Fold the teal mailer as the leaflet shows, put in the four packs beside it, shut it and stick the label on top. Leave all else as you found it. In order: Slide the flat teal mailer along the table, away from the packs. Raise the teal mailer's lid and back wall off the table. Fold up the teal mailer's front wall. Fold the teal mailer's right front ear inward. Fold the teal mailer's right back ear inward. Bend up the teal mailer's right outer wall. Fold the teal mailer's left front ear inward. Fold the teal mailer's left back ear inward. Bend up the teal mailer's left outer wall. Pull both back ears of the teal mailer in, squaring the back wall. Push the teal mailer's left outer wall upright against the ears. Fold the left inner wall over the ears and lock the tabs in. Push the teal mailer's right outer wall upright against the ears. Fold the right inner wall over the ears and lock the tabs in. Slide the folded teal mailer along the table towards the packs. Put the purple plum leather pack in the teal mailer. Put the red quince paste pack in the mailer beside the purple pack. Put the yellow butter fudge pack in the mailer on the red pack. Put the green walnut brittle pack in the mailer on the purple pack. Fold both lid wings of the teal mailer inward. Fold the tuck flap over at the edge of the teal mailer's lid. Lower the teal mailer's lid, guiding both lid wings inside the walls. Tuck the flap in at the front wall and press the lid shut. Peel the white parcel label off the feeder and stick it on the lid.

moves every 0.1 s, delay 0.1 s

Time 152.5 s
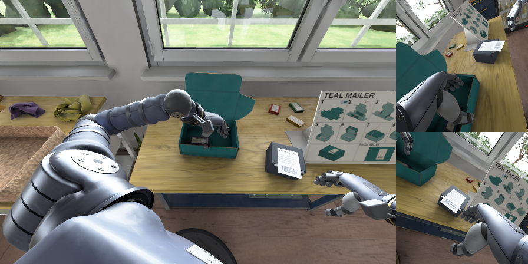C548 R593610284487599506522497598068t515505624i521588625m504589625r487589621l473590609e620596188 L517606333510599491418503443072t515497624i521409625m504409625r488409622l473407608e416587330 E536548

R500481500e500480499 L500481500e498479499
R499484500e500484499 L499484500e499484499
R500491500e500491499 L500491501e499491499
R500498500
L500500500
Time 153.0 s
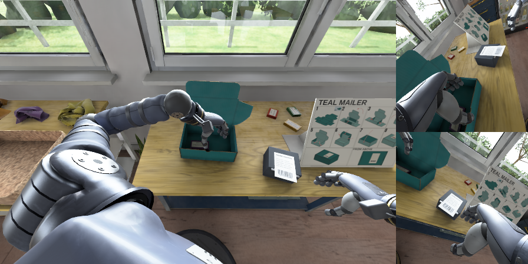C548 R593610284487599506522497598068t515505624i521588625m504589625r487589621l473590609e620596188 L517606333511599491418503443072t515497624i521409625m504409625r488409622l473407608e416587330 E536548

hold
hold
hold
B500500497
B500500490
B500500481
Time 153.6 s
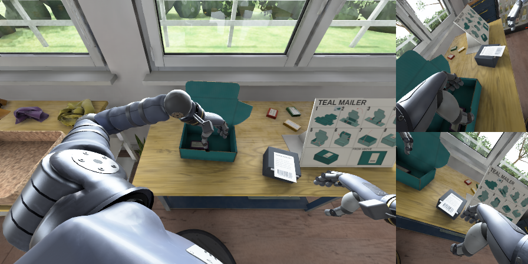C548 R593610284487599506522497598068t515505624i521588625m504589625r487589621l473590609e620596187 L517606333510599491418503443072t515497624i521409625m504409625r488409622l473407608e416587330 E536548

B500500472
R501500499 L501500499500501500500 B500500464
B500500455
L501500500 B500500448
R500500499 B500500442
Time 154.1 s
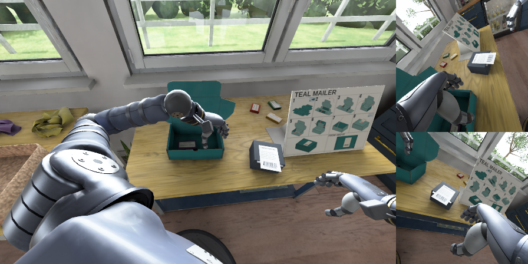C548 R593610284487599506522497598068t515505624i521588625m504589625r487589621l473590609e620596190 L518606333511599490417503444072t515497624i521409625m504409625r488409622l473407608e414587328 E536548

B500500436
B500500430
B500500426
R501500499 L501500499 B500500423
B500500420
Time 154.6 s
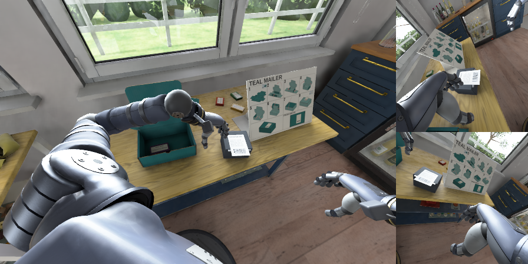C548 R593610283487599506522497598068t515505624i521588625m504589625r487589621l473590609e620596191 L518606333510599490417503444072t515497624i521409625m504409625r488409622l473407608e413587328 E536548

B500500418
B500500417
B500500418
B500500419
B500500421
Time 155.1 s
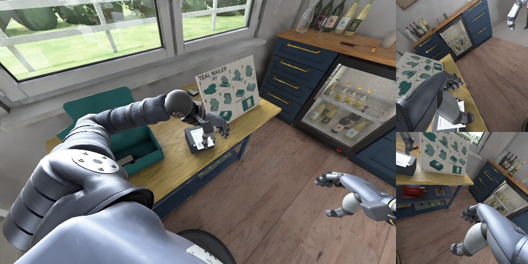C548 R593610283487599506522497598068t515505624i521588625m504589625r487589621l473590609e620596191 L518606333510599490417503444072t515497624i521409625m504409625r488409622l473407608e413587328 E536548

B500500424
B500500428
B500500434
B500500440
R499499500 L499499500 B500500446
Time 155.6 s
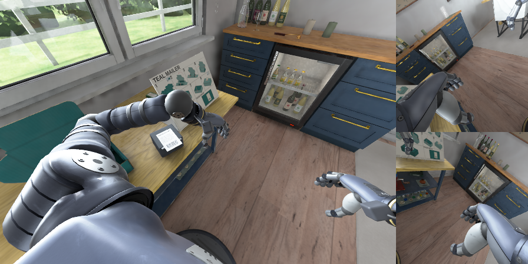C548 R593610283487599506522497598068t515505624i521588625m504589625r487589621l473590609e620596190 L518606333510599490417503444072t515497624i521409625m504409625r488409622l473407608e414587329 E536548

B500500453
B500500461
R499500501 B500500469
L499500500 B500500477
B500500486
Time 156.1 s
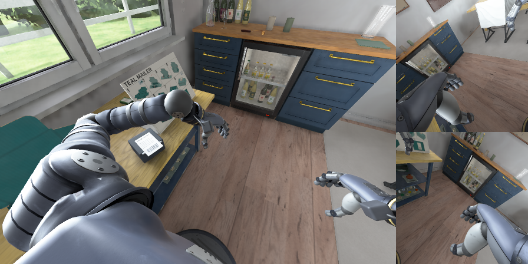C548 R593610284487599506522497598068t515505624i521588625m504589625r487589621l473590609e619596187 L518606333510599490417503444072t515497624i521409625m504409625r488409622l473407608e416587330 E536548

R500500501 L499500500 B501500495
B507500500
L499500501 B519500501
B532500501
B543500500
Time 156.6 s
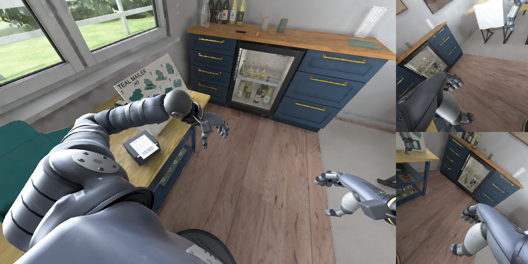C548 R594610284487599507522496598068t515505624i521588625m504589625r487589621l473590609e620597188 L518606333511599491417504444072t515497624i521409625m504409625r488409622l473407608e417587331 E536548

B552500500
L501501501 B559500500
R500500500 B563500500
B565500500
B564500499
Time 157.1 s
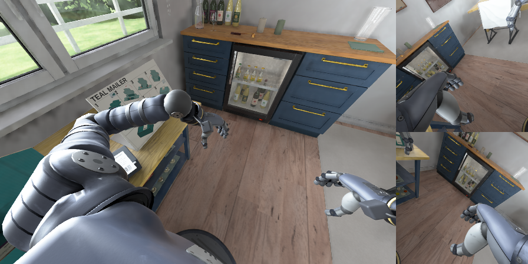C548 R593610284487599506522497598068t515505624i521588625m504589625r487589621l473590609e620596187 L517606333510599490417503444072t515497624i521409625m504409625r488409622l473407608e416587330 E536548

B560500499
B553500500
B544500500
B534500500
B522500500
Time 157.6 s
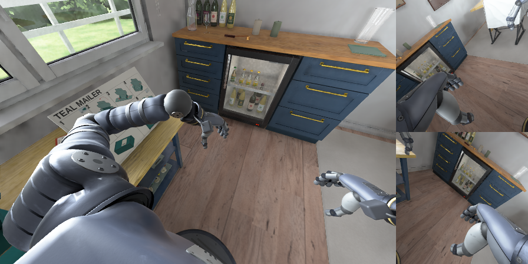C548 R593610283487599506522497598068t515505624i521588625m504589625r487589621l473590609e619596187 L517607332510599490417503444072t515497624i521409625m504409625r488409622l473407608e416587329 E536548

B510500500
B503500504
B504500513
B509500524
L500501502 B513500534
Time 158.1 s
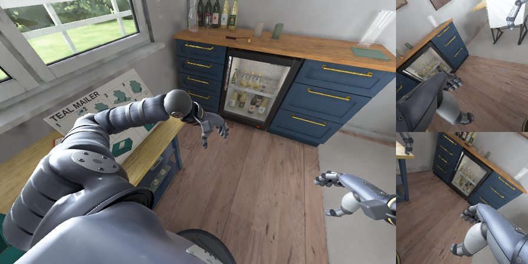C548 R593610284487599507522496598068t515505624i521588625m504589625r487589621l473590609e620597188 L518606333511599491417504444072t515497624i521409625m504409625r488409622l473407608e416587331 E536548

R501501503 B516501543
R499500501 B520501551
L498500500 B523501558
L499501501500499500500 B525501564
B527502571
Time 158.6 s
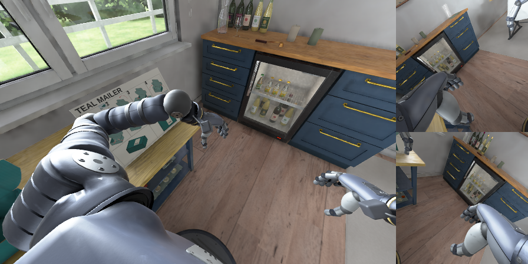C548 R593610284487599506522496598068t515505624i521588625m504589625r487589621l473590609e618597184 L517606333510599491417503444072t515497624i521409625m504409625r488409622l473407608e418586331 E536548

R499500501 B529502576
B530502578
B531502579
B531502581
B531503581
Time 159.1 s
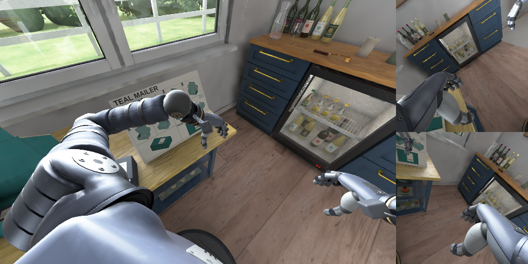C548 R593610284487599506522497598068t515505624i521588625m504589625r487589621l473590609e617597183 L517606333510599491418503443072t515497624i521409625m504409625r488409622l473407608e418586331 E536548

B531503579
B530502574
B527502568
B525502565
R500499499 B523502559
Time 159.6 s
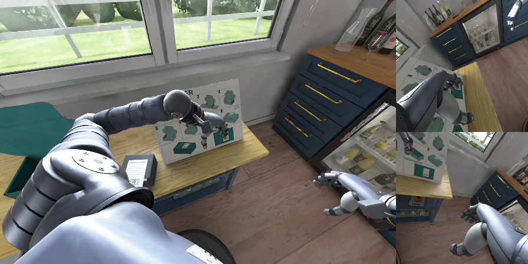C548 R593610284487599506522497598068t515505624i521588625m504589625r487589621l473590609e619597188 L517607333510599491418503443072t515497624i521409625m504409625r488409622l473407608e415586330 E536548

B520501550
B516501541
L501499499 B513501534
B510501525
R500500499 B506501515
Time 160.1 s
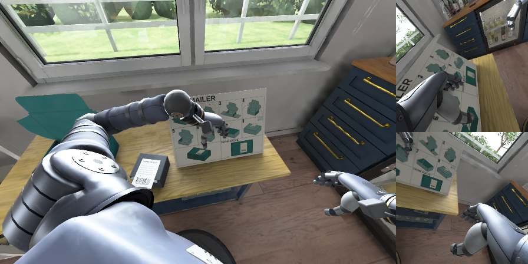C548 R593610284487599506522497598068t515505624i521588625m504589625r487589621l473590609e619597188 L517606333511599491418503443072t515497624i521409625m504409625r488409622l473407608e416587330 E536548

R501500498
hold
hold
hold
hold
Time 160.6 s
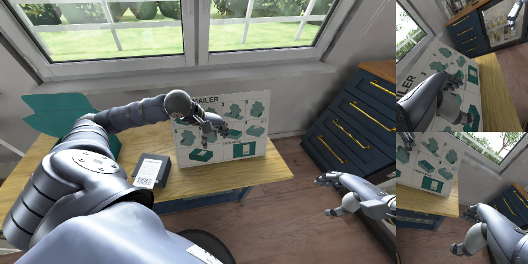C548 R593610284487599506522497598068t515505624i521588625m504589625r487589621l473590609e620596188 L517606333510599491418503443072t515497624i521409625m504409625r488409622l473407608e416587330 E536548

E505499
E524496
E551493
E574490
E580489
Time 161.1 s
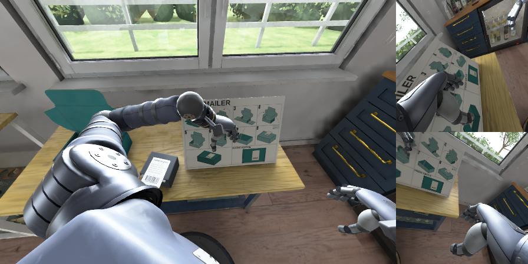C547 R599611272488599508534497594068t515505624i521588625m504589625r487589621l473590609e613597173 L530607330509599489411503454072t515497624i521409625m504409625r488409622l473407608e429587340 E543547

E562491
hold
hold
hold
hold
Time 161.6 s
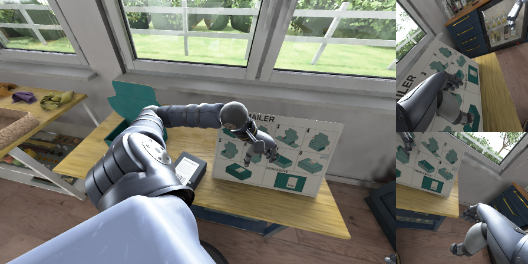C545 R607611245490599511557497582068t515505624i521588625m504589625r487589621l473590609e595597146 L554607319506599487402503478072t515497624i521409625m504409625r488409622l473407608e459588354 E558545

hold
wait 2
Le503508497
Le506520492
Le509528487
Le511531484
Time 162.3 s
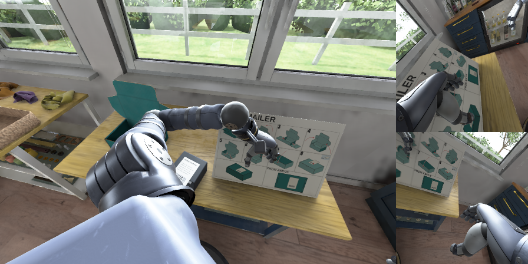C545 R607611245490599511557497582068t515505624i521588625m504589625r487589621l473590609e595597146 L555607319506599487402503478072t515497624i521409625m504409625r488409622l473407608e462595351 E558545

Le513532482
Le514531481
Le510520486
hold
hold
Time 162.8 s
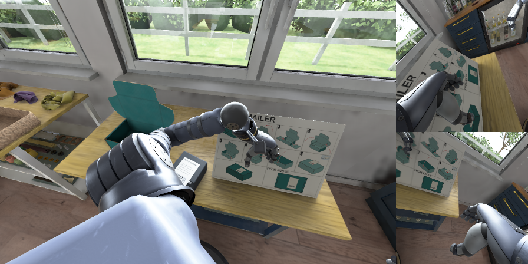C545 R607611245490599511557497582068t515505624i521588625m504589625r487589621l473590609e595598146 L555608319506599487402503478072t515497624i521409625m504409625r488409622l473407608e466607344 E558545

hold
L491491505497498501500t500507500i500494500m500494500r500494500l500495498
L481481511494496502500t500510500i500492500m500491500r500490500l500492497
L471472516491494503500i500492500
L464466520489493504500
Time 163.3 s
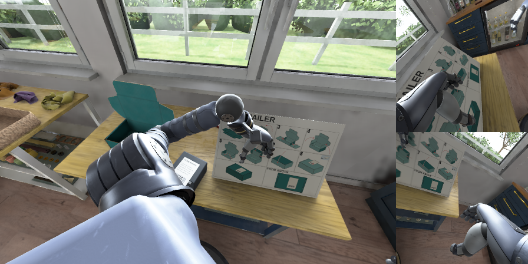C545 R607611245490599511557497582068t515505624i521588625m504589625r487589621l473590609e595598145 L547600323505598480404499473089t515506624i522402625m504402625r488400622l473402606e461603346 E558545

L462463521488492505500r500499500e470471511
L462463521487492505500l499498499e469469509
L462464522487492505500e467469505
L462463522488492505500e467468503
L462463521488492505500e472471501
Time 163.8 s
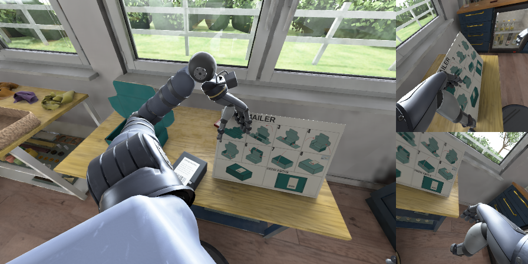C545 R607611245490599511557497582068t515505624i521588625m504589625r487589621l473590609e595598145 L527581333501591459409484461091t515507624i522400625m504401625r488399622l472402605e445587350 E558545

L462463521487492504500e475475498
L462463521487492504500e481478498
L463465522488492505500e485478499
L466471523490492505500e488480499
L472481524494493504500e490486498
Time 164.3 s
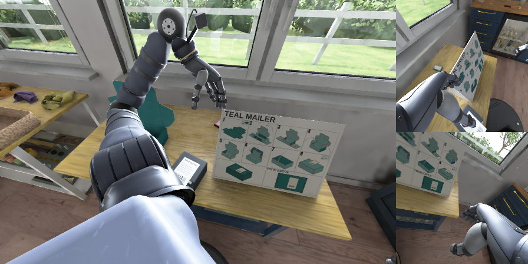C545 R607611245490599511557497582068t515505624i521588625m504589625r487589621l473590609e595598145 L507562344503580441418468453091t515507624i522400625m504401625r488399622l472402605e435576349 E558545

L486505527502494502500e489498494
L500529530510495501500e488508490
L506542532514496501500e489514488
L508544532516496500500e492518488
L509544531517496500500
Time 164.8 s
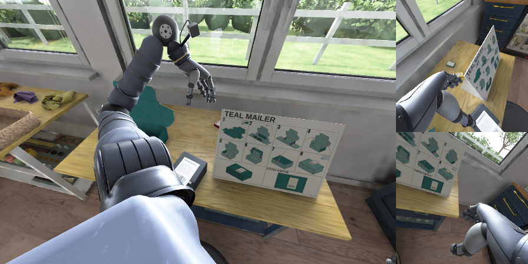C545 R607611245490599511557497582068t515505624i521588625m504589625r487589621l473590609e595597145 L505573359506587452423474442091t515507624i522400625m504401625r488399622l472402605e431578345 E558545

L509545531517496500500
L509545531516496500500
L508545532516496499500
L508546532516496499500
L509546531517496500500
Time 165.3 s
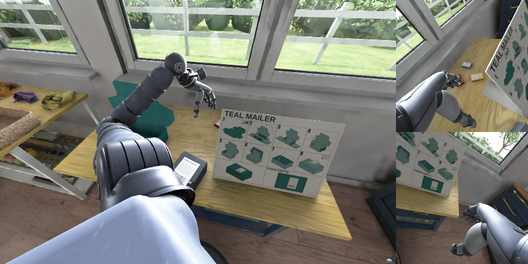C545 R607611245490599511557497582068t515505624i521588625m504589625r487589621l473590609e595597146 L510597377509597480427493432091t515507624i522400625m504401625r488399622l472402605e428588339 E558545

L510546531517496500500
L510546531516496499500
L510546531516496499500
L511545531516496499500
L514542530514496500500e515519496
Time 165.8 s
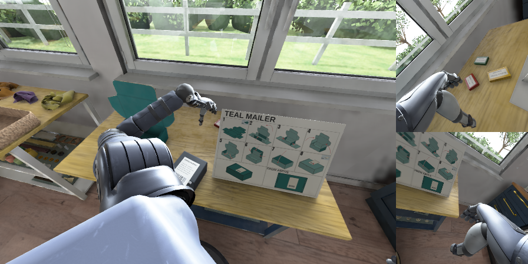C545 R607611245490599511557497582068t515505624i521588625m504589625r487589621l473590609e595597146 L516623396510599512433515428091t515507624i522400625m504401625r488399622l472402605e428599332 E558545

L520537529509497501500e523516505
L530524526500499503500
L538512524492500504500
L539504522489501504500
L535503519489501504500
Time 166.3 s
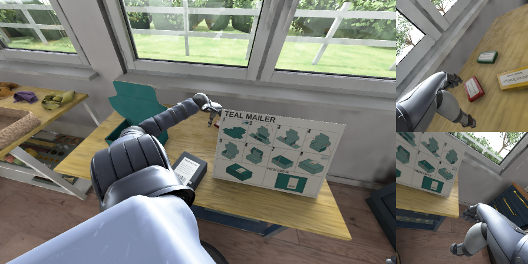C545 R607611245490599511557497582068t515505624i521588625m504589625r487589621l473590609e595598145 L531635410504600508433509426091t515507624i522400625m504401625r488399622l472402605e447600343 E558545

L524501513492500503500
L512500506
hold
hold
L499500500500500500500
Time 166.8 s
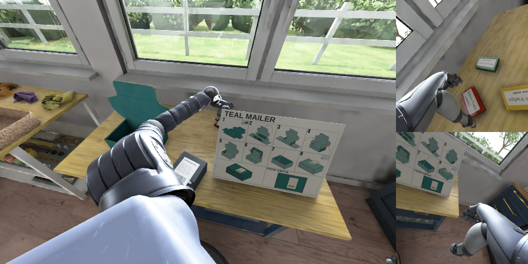C545 R607611245490599511557497582068t515505624i521588625m504589625r487589621l473590609e595598146 L537635413501600501433501426091t515507624i522400625m504401625r488399622l472402605e457599347 E558545

L500503500t500495500i499506500m500506500r500504500l500505502
L500508500
R500500499 L501516499t500495500i500505500m500506500r500504500l500505502
L501522499500501500500t500496500i500505500m500506501r500504500l500506501
L501522499t500495500i500505500m500505500r500504500l499505501
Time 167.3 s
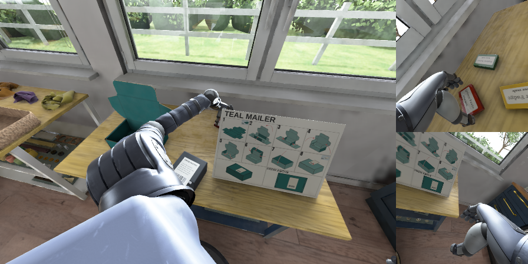C545 R607611244490599511557497582068t515505624i521588625m504589625r487589621l473590609e595597145 L537640413501600501433501426080t515501624i521406625m504407625r488403622l473410609e457600347 E558545

L500515500i500505500m500505500r500504500l499503500
L500507500t500496500i500505500m501500500r500505500l499499499
L499503500t500501500i500501500m500501500r500505500l499497498
Lt500495500i500502500r500508500l499496498
Lt500493501i500503501m500503500l499496498
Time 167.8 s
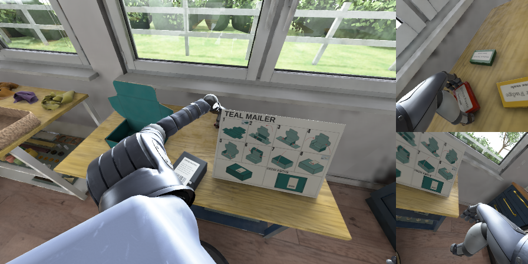C545 R607611244490599511557497582068t515505624i521588625m504589625r487589621l473590609e595597145 L537646413501600501432501427073t515498624i521410625m504410625r488411622l473417611e458603345 E558545

R500500501 Li500504500m500502500r500501500l499496498
L499500500t500492500i500505500m500503500l499497498
Ll499497498
Ll499497498
L500498500l499497498
L500494500l499497498
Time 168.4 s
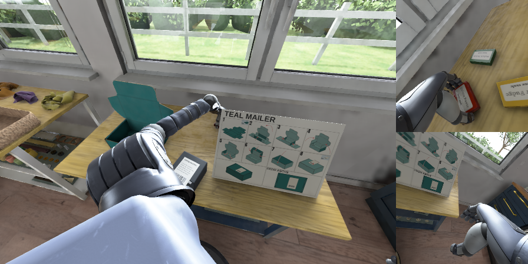C545 R607611245490599511557497582068t515505624i521588625m504589625r487589621l473590609e595598145 L537646413500600501432501427070t515496624i521411625m504411625r488411622l473418611e458603345 E558545

L500486500
L500478500
L500476500
L501481500
L501488499
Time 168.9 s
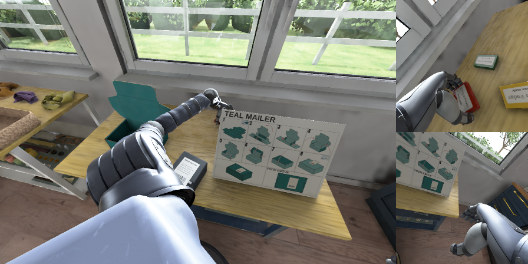C545 R607611245490599511557497582068t515505624i521588625m504589625r487589621l473590609e595598146 L537637413501600501432501427070t515496624i521412625m504411625r488411622l473418611e457600347 E558545

R500500499
hold
hold
hold
L500494493499497499500
L500487485497494499500
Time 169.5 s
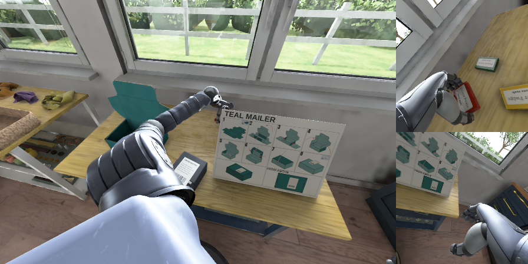C545 R607611244490599511557497582068t515505624i521588625m504589625r487589621l473590609e595597145 L537635413501600501432501427070t515496624i521412625m504411625r488411622l473418611e457599347 E558545

L499476473495490498500
L498469463493486497500
R500499500 L495467459492484496500
L490470459491485496500
L479479462492489496500
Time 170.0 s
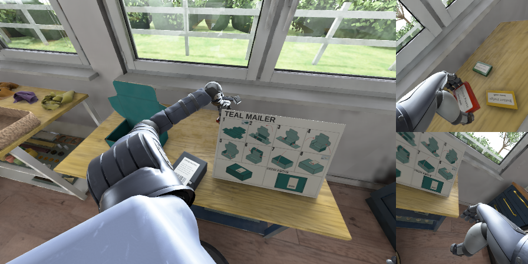C545 R607611244490599511557497582068t515505624i521588625m504589625r487589621l473590609e595597145 L536621395507599491451496413070t515496624i521412625m504411625r488411622l473418611e450599346 E558545

R499500500 L467488465493493495500e470509480
R499500500 L458494466493496495500e466517469
L453497468493497495500
L451499469494497495500
L450500469494497495500
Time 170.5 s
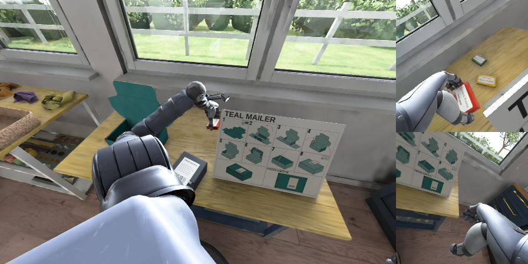C545 R607611245490599511557497582068t515505624i521588625m504589625r487589621l473590609e595598145 L517616377519596481461489409070t515496624i521412625m504411625r488411622l473418611e434607328 E558545

L451499468494497495500
L452499469494498495500
L451500469495498495500
L450500471495497496500
L450501481498495500500
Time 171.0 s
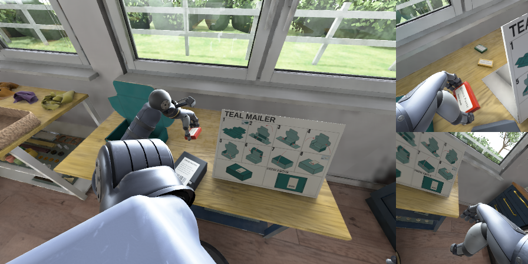C545 R607611245490599511557497582068t515505624i521588625m504589625r487589621l473590609e595597145 L491616360529592473465485408070t515496624i521412625m504411625r488411622l473418611e424617300 E558545

L450502493501493504500
L449504505505492508500
R500500500 L448506513507490512500
L448506517508489514500
L449506517509489514500
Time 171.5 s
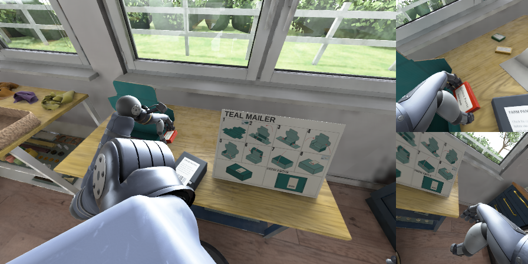C545 R607611244490599511557497582068t515505624i521588625m504589625r487589621l473590609e595597145 L463618361521596484481488402070t515496624i521412625m504411625r488411622l473418611e418615286 E558545

L450506517509489513500
L453509516508490513500
L463517512507492510500
L476527508505495507500
L489536504
